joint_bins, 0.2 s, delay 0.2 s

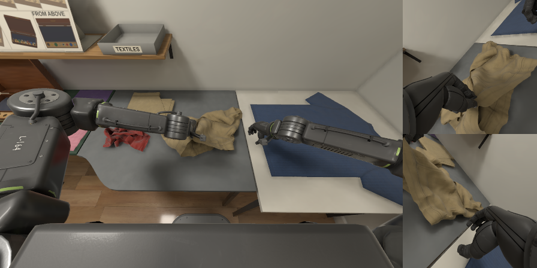R joints 71 71 -94 124 43 -49 53, 465 -237 132, 0 0 -100, 96 29 0, 40, tips 13 13 104, 18 66 105, 4 66 106, -10 66 102, -23 68 92. L joints 86 33 -107 121 39 -72 90, 464 40 151, 0 0 -100, -98 20 0, 0, tips 13 -34 105, 19 -42 106, 7 -44 105, -11 -38 103, -23 -39 92. Torso joints 714. Base. Head 0 54. Camera 126 -1 634, 58 0 -81, 0 -100 0

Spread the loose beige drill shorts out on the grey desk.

128 128 128 128 127 128 128 126 128 128 128 128 128 128 128 128 128 128 128 128 128 128 128 118 122 124 122 116 127 136 0 128 128 128 128 128 128 128 128 128 128 128 128 128 128 128 129 128 128 128 128 128
